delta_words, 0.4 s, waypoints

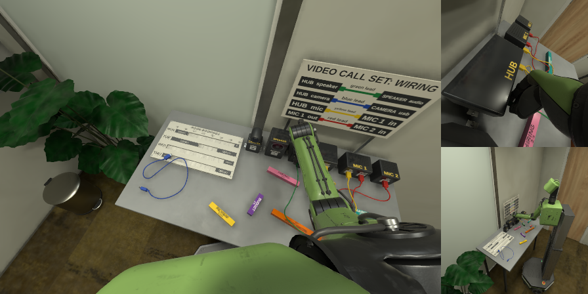R 341 728 385, -19 97 13, 88 22 -41, 4, tips 13 37 124, 23 56 127, 6 56 126, -10 43 56. Base. Head -9 57. Camera 762, 0 84 54, 100 0 0

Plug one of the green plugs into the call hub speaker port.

R left 3 down 2 away 1 tipaway 1 open 19t502491501i501510499m500511499r500498509 B500500501 E501500
